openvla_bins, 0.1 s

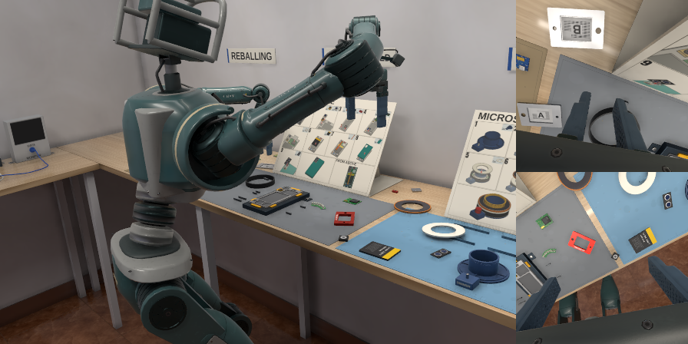R 263 -131 1203, 8 95 31, 42 25 -87, 110. L 25 -74 1763, 8 96 28, 77 13 -62, 29. Base. Camera 1380, -8 -95 -31

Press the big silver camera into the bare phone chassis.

128 128 128 128 128 128 255 126 122 150 124 105 121 67 128 128 128
